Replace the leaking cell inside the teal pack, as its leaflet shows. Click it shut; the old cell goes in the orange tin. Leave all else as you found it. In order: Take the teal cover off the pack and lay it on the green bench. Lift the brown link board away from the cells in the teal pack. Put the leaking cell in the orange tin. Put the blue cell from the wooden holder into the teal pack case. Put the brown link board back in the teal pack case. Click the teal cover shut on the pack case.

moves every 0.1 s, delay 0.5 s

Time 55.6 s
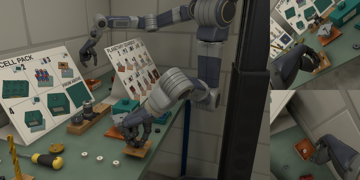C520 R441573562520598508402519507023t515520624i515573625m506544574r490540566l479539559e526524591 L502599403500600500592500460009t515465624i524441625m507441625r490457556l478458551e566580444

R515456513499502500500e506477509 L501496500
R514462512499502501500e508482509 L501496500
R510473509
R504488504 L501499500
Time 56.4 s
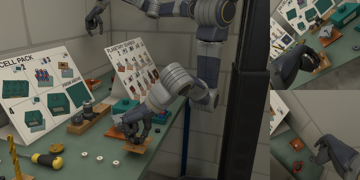C520 R450533570517598504402517513023t515520624i515573625m506544574r490540566l479539559e531506600 L502596403500600500592500460009t515465624i524441625m507441625r490457556l478458551e564580443

B495505493
B488513482
B479522470
B472530458
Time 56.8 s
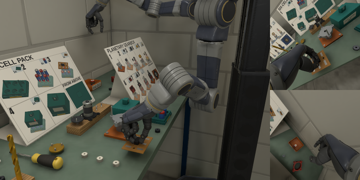C520 R450531571518598504402517513023t515520624i515573625m506544574r490540566l479539559e532504600 L502596403500600500592500460009t515465624i524441625m507441625r490457556l478458551e564580443

B466537449
B462543442
B460546438
B459547437
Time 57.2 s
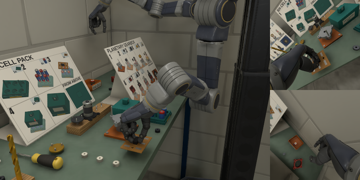C520 R456532573518598503403518516023t515520624i515573625m506544574r490540566l479539559e537504599 L501596403500600499590500457009t515465624i524441625m507441625r490457556l478458551e565580441

B460545438
B463542442
B467537448
B472531457
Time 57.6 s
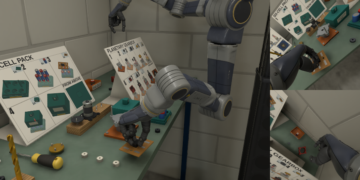C520 R484531574518598501407517532023t515520624i515573625m506544574r490540566l479539559e565504588 L501596399500600500582500443009t515465624i524441625m507441625r490457556l478458551e569580428

B479523468
B487514481
hold
hold
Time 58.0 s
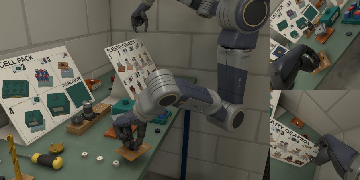C520 R514531569518598497414517549023t515520624i515573625m506544574r490540566l479539559e597504569 L498596395500600500570500429009t515465624i524441625m507441625r490457556l478458551e570580411

hold
hold
hold
hold
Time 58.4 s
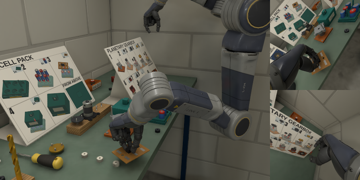C520 R527531565518598496419517556023t515520624i515573625m506544574r490540566l479539559e612504556 L496596393500600500564500423009t515465624i524441625m507441625r490457556l478458551e570580401

hold
hold
hold
hold
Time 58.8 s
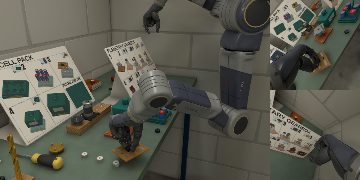C520 R527532567518598496419517556023t515520624i515573625m506544574r490540566l479539559e612504556 L496596394500600500564500423009t515465624i524441625m507441625r490457556l478458551e570580401

R505506506500499502500t500499500i500501500
R510513514500498504500
R514520523500498505500
R517525529500497506500
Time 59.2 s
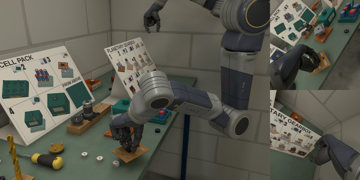C520 R527531566518598496419517556023t515520624i515573625m506544574r490540566l479539559e613504556 L496596394500600500564500423009t515465624i524441625m507441625r490457556l478458551e570580401

R518529532499496507500
R518530532499496507500e527526499
R518531531500497507500e525525497
R515532530500497507500e519525495
